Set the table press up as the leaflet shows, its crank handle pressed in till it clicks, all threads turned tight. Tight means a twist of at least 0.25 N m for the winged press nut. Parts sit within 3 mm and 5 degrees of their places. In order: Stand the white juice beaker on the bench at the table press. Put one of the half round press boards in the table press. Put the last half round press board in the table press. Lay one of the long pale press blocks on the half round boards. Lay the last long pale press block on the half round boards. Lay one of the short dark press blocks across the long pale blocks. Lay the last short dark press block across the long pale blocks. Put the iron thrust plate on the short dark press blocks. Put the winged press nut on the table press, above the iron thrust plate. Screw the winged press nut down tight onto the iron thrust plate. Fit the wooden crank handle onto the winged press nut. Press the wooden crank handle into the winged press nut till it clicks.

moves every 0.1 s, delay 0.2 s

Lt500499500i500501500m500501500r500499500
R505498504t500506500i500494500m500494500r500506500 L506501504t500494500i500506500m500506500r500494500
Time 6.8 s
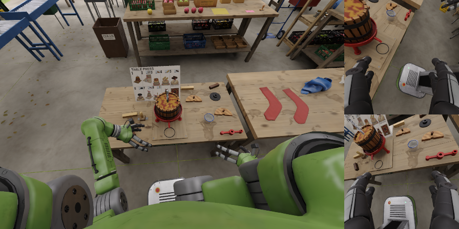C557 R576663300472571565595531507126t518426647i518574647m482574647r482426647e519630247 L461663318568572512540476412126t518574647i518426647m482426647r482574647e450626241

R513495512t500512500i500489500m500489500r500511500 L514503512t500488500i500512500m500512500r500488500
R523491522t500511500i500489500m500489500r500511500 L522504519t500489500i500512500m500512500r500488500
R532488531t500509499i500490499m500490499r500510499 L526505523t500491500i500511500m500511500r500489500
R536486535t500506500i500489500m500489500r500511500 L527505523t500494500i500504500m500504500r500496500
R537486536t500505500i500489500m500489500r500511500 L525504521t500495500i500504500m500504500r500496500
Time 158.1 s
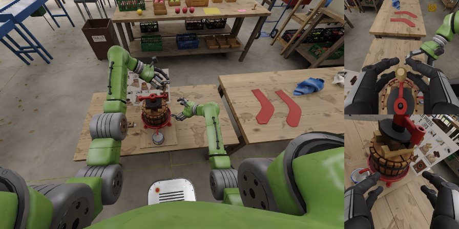C557 R508663365440564548537469588090t518447647i518553647m482553647r482447647e548626258 L490621381574566510514499401013t518516645i518487644m482481646r482518646e447595298

L499500499
hold
hold
hold
hold
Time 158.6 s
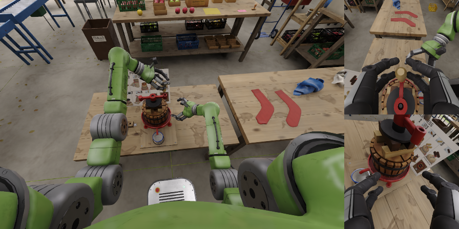C557 R509663365440564548537469588090t518447647i518553647m482553647r482447647e548626258 L490622381574566511515500401013t518516645i518487644m482481646r482518646e447596298

hold
R499499499 L500498497
R498500499 L500498497
L500498497
hold
hold
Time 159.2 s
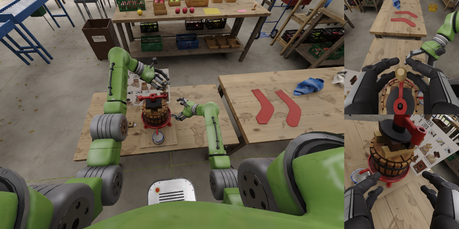C557 R508663365440564548536469588090t518447647i518553647m482553647r482447647e548626258 L490621381574566511515500401013t518516645i518487644m482481646r482518646e447596298

R500499499
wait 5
R500499499
hold
hold
L500499498501500499500
L500499496503500498500
L500501496504500498500
L500505497
L500507498
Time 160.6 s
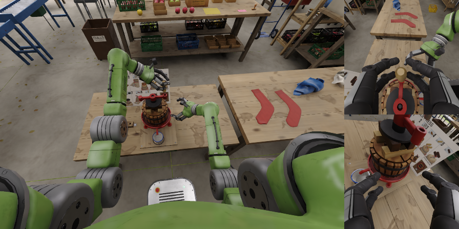C557 R508663366440564548537469588090t518447647i518553647m482553647r482447647e548626258 L490622380576564513515503401013t518516645i518487644m482481646r482518646e447598296

L500507499
L501505499
L501505499
L500505498
L500507498
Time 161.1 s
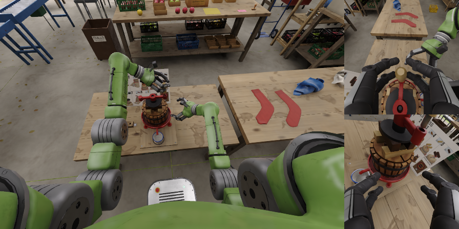C557 R508663366440564548537469588090t518447647i518553647m482553647r482447647e548626258 L491625380576564514515503401013t518516645i518487644m482481646r482518646e447600295

L500508498
L500508499
L499506499
L500503499
hold
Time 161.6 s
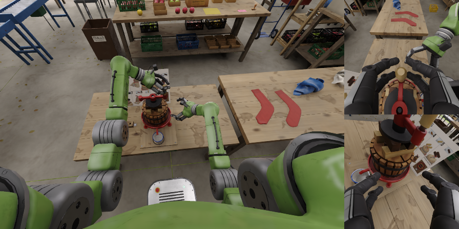C557 R508663366440564548537469588090t518447647i518553647m482553647r482447647e548626258 L491629380576564513515503401013t518516645i518487644m482481646r482518646e447602295

hold
hold
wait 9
Lt500501500i500499500m500506498r500494498
L499500498t500507501i500492502m500498500r500502500
Lt500516502i500482503m500488501r500513501
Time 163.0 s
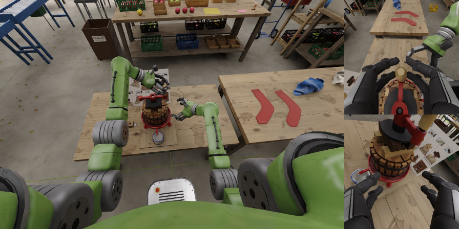C557 R508663366440564548537469588090t518447647i518553647m482553647r482447647e548626258 L491629380576564514515503401013t518516645i518487644m482481646r482518646e447602295

L500500499t500518502i500479503m500484501r500517501
Li500484501m500486500
Lt500506500m500492500r500508500
hold
hold
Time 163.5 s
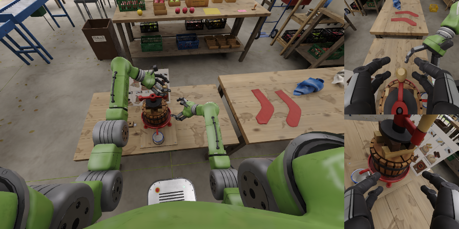C557 R508663366440564548537469588090t518447647i518553647m482553647r482447647e548626258 L491630380576564514515503401054t518535647i518465647m482465647r482534647e447602295

hold
hold
L500501498500500502500
L500504498499500508500
L500508499497500515500
L500510500496500522500
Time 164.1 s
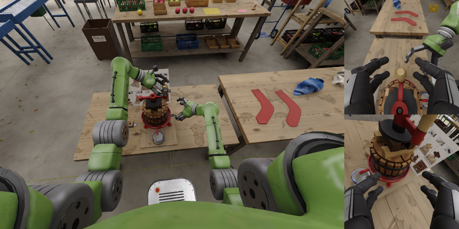C557 R508663366440564548537469588090t518447647i518553647m482553647r482447647e548626258 L491630380574565513515503401056t518536647i518464647m482464647r482536647e448601295

L500513499495500525500e518489510
L500513499496500527500e521489510
L500515499496500527500e522489511
L500514499496499527500e524487511
L500514499496499526500e524488512
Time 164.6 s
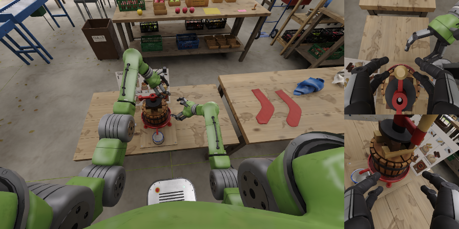C557 R508662366440564548537469588090t518447647i518553647m482553647r482447647e548626258 L489637380543590507514502401056t518536647i518464647m482464647r482536647e457595300

Re500499502 L500512499496500523500e524490513
L500511499496500519500
L500510499498500514500
L500510498499500508500
L499511498500500503500
